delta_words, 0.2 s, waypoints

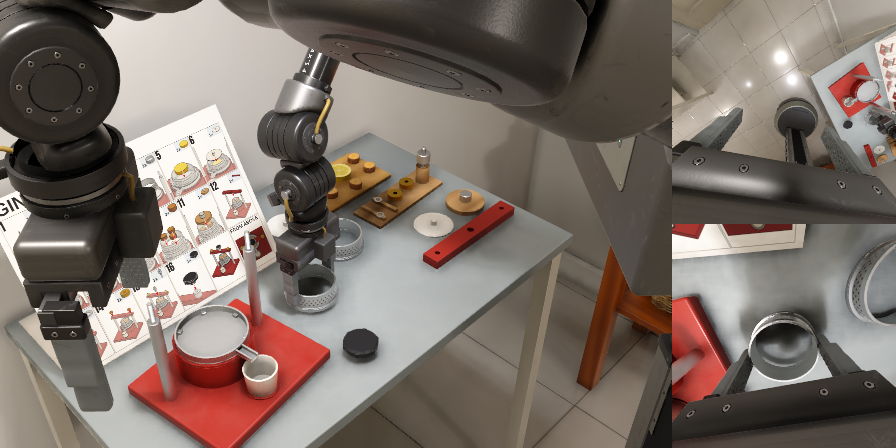R -64 874 975, 0 100 0, 61 0 80, 85. L -168 391 391, 0 100 0, 1 0 100, 110. Base. Camera 909, -2 61 79, 100 2 0

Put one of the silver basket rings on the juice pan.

R left 1 up 38 near 3 close 9 L right 0 B500500500
